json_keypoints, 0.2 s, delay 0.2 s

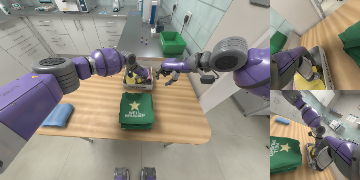R 456 -129 1008, 11 13 -98, 63 76 17, 20, tips 15 23 125, 15 71 125, 6 43 74, -10 40 66. L 603 -38 844, 10 14 -98, -26 96 11, 19, tips 15 -23 124, 15 -71 126, 6 -44 74, -10 -40 66. Base. Head 0 52. Camera 160 0 1310, 62 0 -78, 0 -100 0
{"right": {"points": [442.3, -145.3, 1126.4, 443.2, -144.3, 1004.8, 468.4, -114.2, 1011.8], "thumb": [15.0, 22.5, 124.5], "index": [14.9, 71.4, 125.1], "middle": [6.2, 43.3, 74.2], "ring": [-10.3, 40.4, 66.0]}, "left": {"points": [590.3, -55.3, 962.4, 597.5, -19.6, 846.4, 607.7, -57.2, 842.0], "thumb": [14.9, -23.0, 124.3], "index": [15.3, -70.9, 125.6], "middle": [6.0, -43.7, 74.3], "ring": [-9.9, -40.1, 65.9]}, "base": [0.0, 0.0, 0.000], "head": [-0.002, 0.902]}

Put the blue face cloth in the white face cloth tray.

{"right": {"points": [442.4, -145.3, 1126.3, 443.3, -144.3, 1004.7, 468.5, -114.2, 1011.6], "thumb": [15.1, 22.7, 124.3], "index": [14.7, 71.6, 125.1], "middle": [6.1, 43.3, 74.3], "ring": [-10.3, 39.7, 66.3]}, "left": {"points": [590.5, -55.5, 965.4, 597.7, -19.1, 849.4, 608.4, -59.1, 845.0], "thumb": [15.0, -21.9, 124.3], "index": [15.1, -72.6, 125.7], "middle": [5.8, -43.0, 73.8], "ring": [-9.9, -40.1, 65.4]}, "base": [0.0, 0.1, 0.000]}
